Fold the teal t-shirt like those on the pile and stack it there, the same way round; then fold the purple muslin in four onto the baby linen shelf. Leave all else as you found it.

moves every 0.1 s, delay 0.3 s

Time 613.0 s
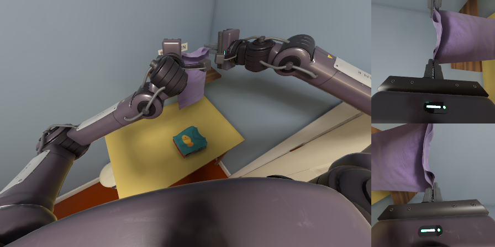C556 R520560378443526578485403521002e621551279 L492557359500526597500597474002e414582283

R494514511499498499500e492503512 L494513512498499499500
R493514512499498499500e490501514 L494514513498499499500
R493513514498499498500 L494514514498499500500
R492513515498499498500 L493513514498499500500
R492513515499498499500 L492511515499499500500
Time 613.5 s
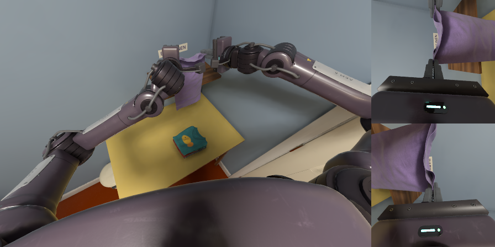C556 R517569384441529576482404523002e618554283 L489565367500529596501596471002e415587280

R492512515499498499500 L491511516498499500500
R492509515499499499500 L492510515498499500500
R492507514498499498500 L492508515498499500500
R492505513 L491505514498499500500
R492503513499500499500 L491503513
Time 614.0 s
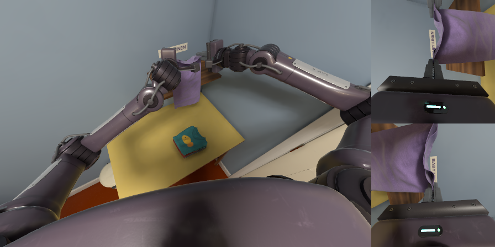C556 R513577395440533573479406525002e611556292 L485573377498533594501594467002e419592278

R492503513499500499500 L492503513499499499500
R492502512499500498500 L492503513498499499500
R493502511498500498500 L492503512498500500500
R493502510 L492502512499500500500
R493501510499500499500 L492501511499499500500
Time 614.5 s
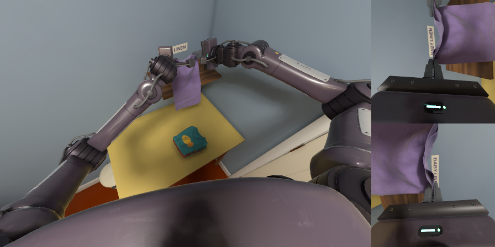C556 R509580403440536571476407528002e604557299 L481576386496537593502593464002e424595278

R494501509 L493500510499500500500
R494500508499500499500 L493500510499500500500
R494500508499500499500 L493501509498500500500
R495499507499500499500 L494500508
R495500505 L495499506499499500500
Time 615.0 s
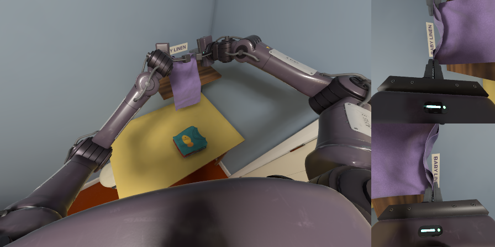C557 R506581409441539570475408530002e598557304 L477577393496539592502592461002e427595279

R497499502 L496498503
hold
hold
R499499498
hold
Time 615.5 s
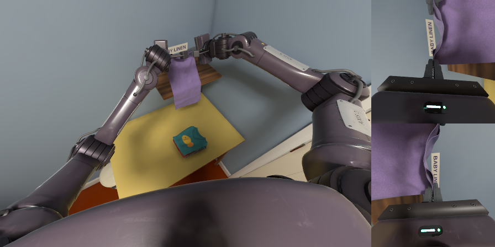C557 R504581412441541570474409531002e595556306 L476577396495541591502591459002e429594280

hold
hold
R498499501 L497499501
R497498503 L496498503
R496497504 L496498504
R495497505 L495498504
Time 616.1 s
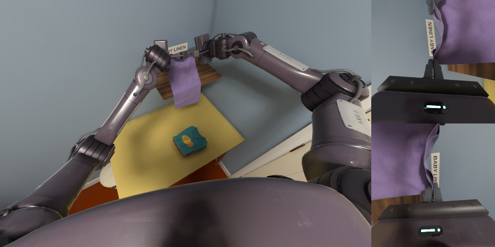C557 R504581412441541570474409531002e595556306 L476577396495541591502591459002e429594280

R495496506 L495497505
R495496506 L495497506
R495495507 L494496506
R494495507 L494495507
R494495507 L494496507
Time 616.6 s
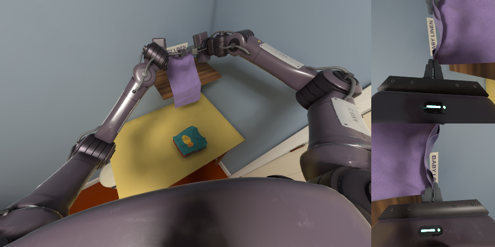C557 R503580416441541570474409531002e592556308 L474577399495541591502591459002e430593281

R494495508 L494496507e508497504
R495495508500501500500 L493495507
R494494508 L494494507
R494493508 L493494508
R494493507 L494494507
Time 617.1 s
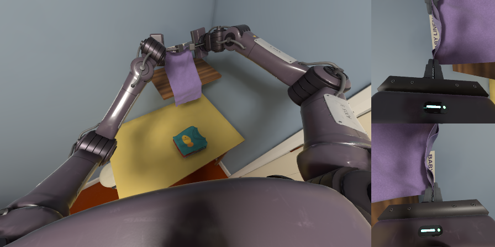C557 R500578422441541570474409531002e585554311 L471575405495541591502591459002e432591283

R494493507 L494494507
R494492507 L494492507
R495492506 L495492506
R495492506 L495493506
R495492505 L495492506500499500500
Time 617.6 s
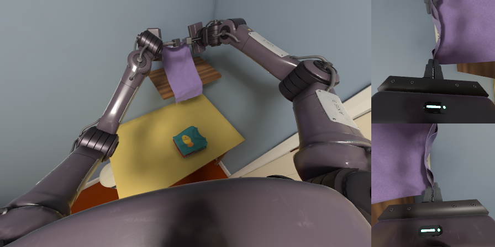C557 R497575427441541570474409531002e578552314 L468572410495541591502591459002e434587285

R495492504 L495492505
R496493504 L495493504
R496493504 L496493503
R496493503 L496494503
R497493501 L496494502
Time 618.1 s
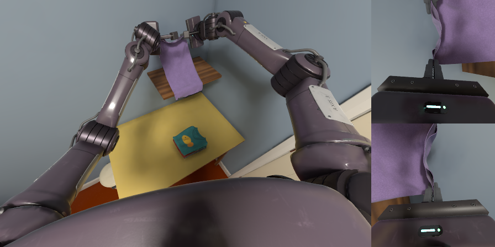C557 R495571431441541570474409531002e572549316 L466568414494541591502591459002e435583288

R498496499 L497496500
hold
hold
hold
hold
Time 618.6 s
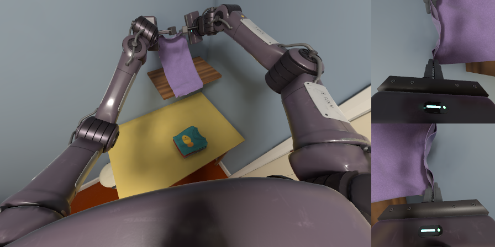C557 R493569434441541570474409531002e569547316 L464566416494541591502591459002e436581289

hold
R500499497
hold
L499499498
hold
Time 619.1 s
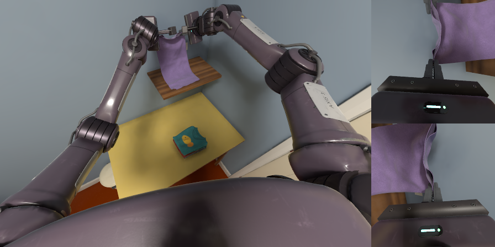C557 R493569434441541570474409531002e569547316 L464566416494541591502591459002e436581289

hold
hold
hold
R499502499 L498502500500499500500
R498505501 L497505502
